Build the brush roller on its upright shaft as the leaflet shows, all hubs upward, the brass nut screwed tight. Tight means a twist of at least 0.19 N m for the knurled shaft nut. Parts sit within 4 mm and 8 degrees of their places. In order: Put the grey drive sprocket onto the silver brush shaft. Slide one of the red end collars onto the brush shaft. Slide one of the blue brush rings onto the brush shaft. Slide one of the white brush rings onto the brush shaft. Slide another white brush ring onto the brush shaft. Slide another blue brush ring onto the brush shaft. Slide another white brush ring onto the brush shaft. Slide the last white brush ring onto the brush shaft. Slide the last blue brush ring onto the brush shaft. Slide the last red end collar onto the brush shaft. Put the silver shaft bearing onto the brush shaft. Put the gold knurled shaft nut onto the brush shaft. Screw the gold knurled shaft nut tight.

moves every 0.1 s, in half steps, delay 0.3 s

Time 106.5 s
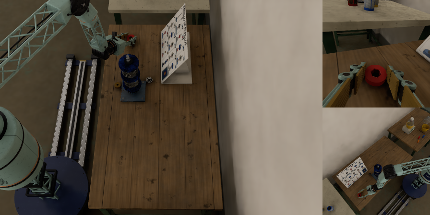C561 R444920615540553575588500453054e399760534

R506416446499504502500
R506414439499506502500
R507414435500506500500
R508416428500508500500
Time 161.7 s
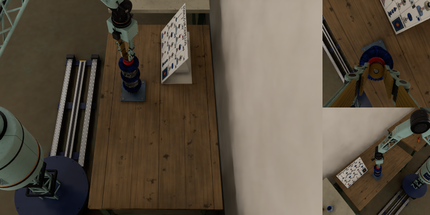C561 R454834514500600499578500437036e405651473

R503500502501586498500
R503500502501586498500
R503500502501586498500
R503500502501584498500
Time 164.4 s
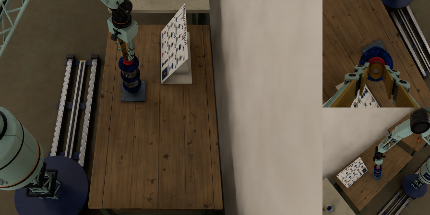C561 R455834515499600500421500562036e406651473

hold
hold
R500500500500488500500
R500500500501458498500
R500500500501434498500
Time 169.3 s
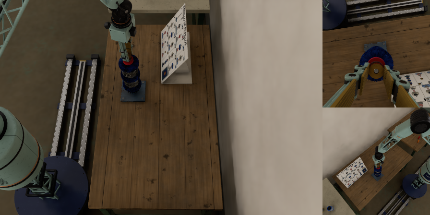C561 R455834515500600500529500596036e405651473

R500500503500582500500
R500500503500584500500
R502500501501584498500
R502500501501584498500
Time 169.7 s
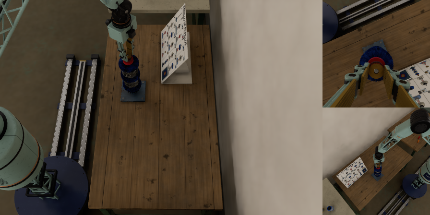C561 R455834515500600500559500581036e405651473

R502500501501586498500
R500500503501586498500
R500500503501584498500
R503500502501584498500
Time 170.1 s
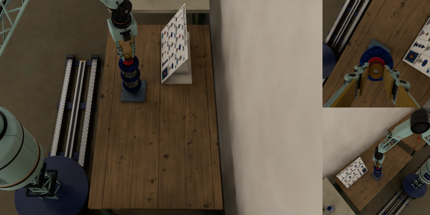C561 R455834514500600499595500532036e405651473

R503500502501584498500
R503500502501586498500
R503500502500586500500
R503500502500584500500
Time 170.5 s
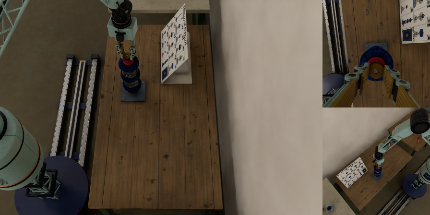C561 R454834514500600500596500471036e406651473

R503500502500584497500
R503500502500584497500
R503500502501586498500
R503500502500586500500
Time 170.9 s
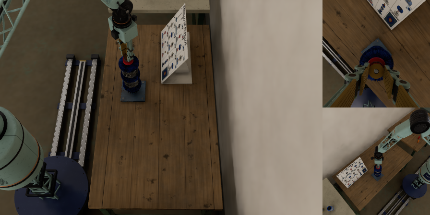C561 R454834515499600499561500421036e406651473

R503500502500584500500
R503500502500584500500
R503500502498584499500
R502500501500584497500
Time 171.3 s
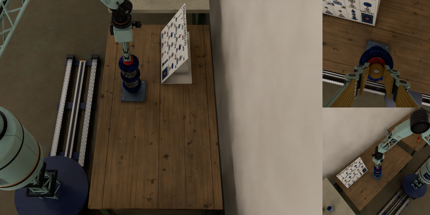C561 R454834515499600500503500400036e406651473

R502500501500584500500
R502500501502586501500
R502500501500586500500
R502500501498584499500
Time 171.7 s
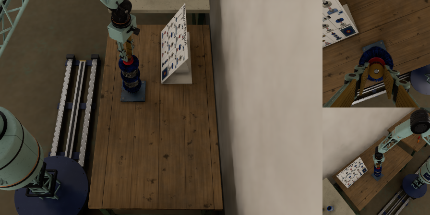C561 R454835515500600499444500417036e405651473

R502500501498582499500
R502500501503582500500
R502500501503582500500
R503500500501578498500
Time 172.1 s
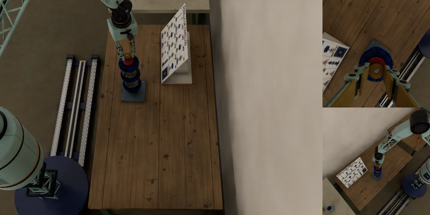C561 R454835515500600499406499465036e405651474

R502500501500568500500
R502500501500558500500
R502500501500548500500
R501500498501538498500
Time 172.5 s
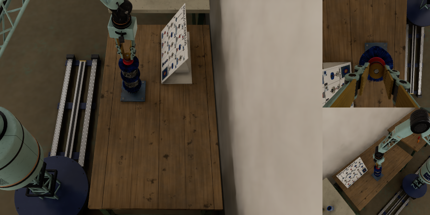C561 R455835515500600500402500521037e406651473

R501500498501526498500
R500500497500516500500
R500500500500510500500
hold
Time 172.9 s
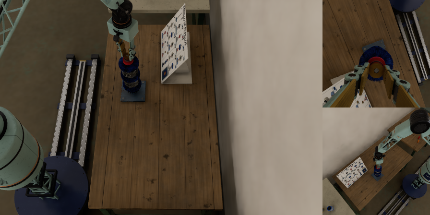C561 R455835515500600500414500551037e406651473

R500500500500504500500
hold
hold
R500500500500502500523
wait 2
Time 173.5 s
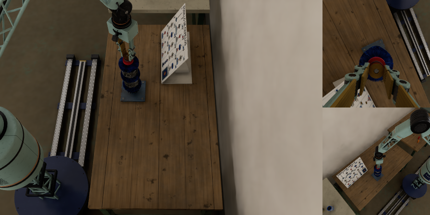C561 R455835515500600500416500555036e406651473

hold
hold
hold
hold
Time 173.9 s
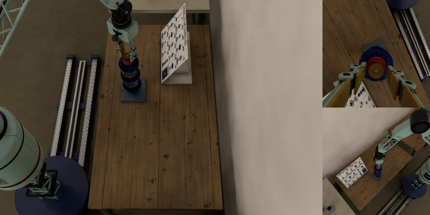C561 R455835515500600501417500555060e406651473

hold
R500482500500500500540
R498460499500500500540
R495432494500500500540
R490416490500500500537
R484408485
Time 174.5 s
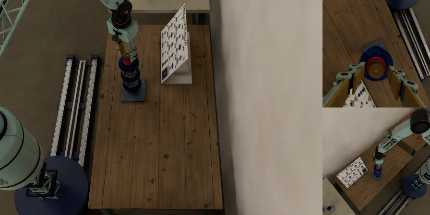C561 R455834515500600500417500556061e405650473

R473408479
R466414472
R458420466
R455426460
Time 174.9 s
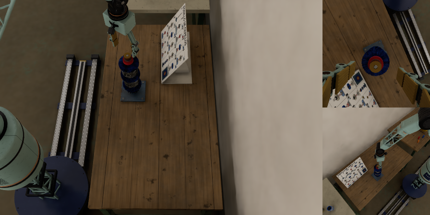C561 R453817513501600501417500556109e397639465

R452436458
R457452464
R468468473
R483486487
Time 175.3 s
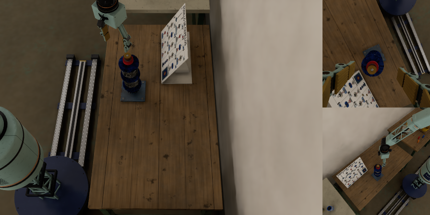C561 R445800506502600502417500556110e384626455

hold
R500502500
hold
hold
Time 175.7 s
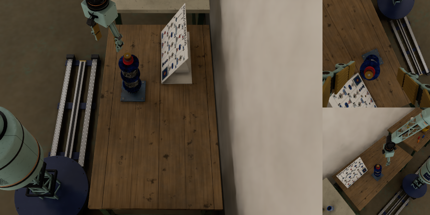C561 R438792500501600502417500556109e376620448

hold
hold
hold
hold
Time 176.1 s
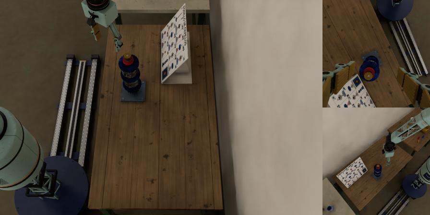C561 R438792500500600501417500556110e377620449

hold
hold
hold
hold
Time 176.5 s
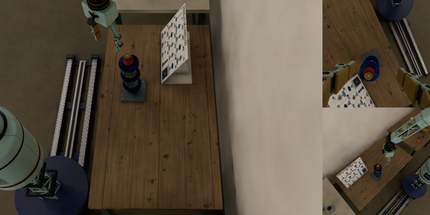C561 R438792500500600501417500556110e377620449

hold
hold
hold
hold
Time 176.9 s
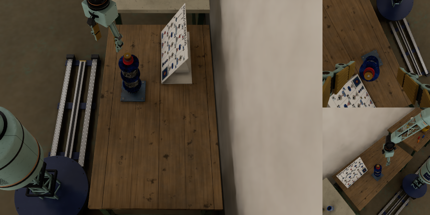C561 R438792500500600501417500556110e377620449

done
